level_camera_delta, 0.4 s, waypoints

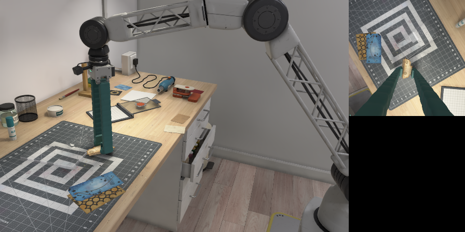R -236 600 996, 0 100 0, -55 0 84, 43. Camera 1412, 2 43 90, 100 -5 0

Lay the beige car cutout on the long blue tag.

R500478500500500500499
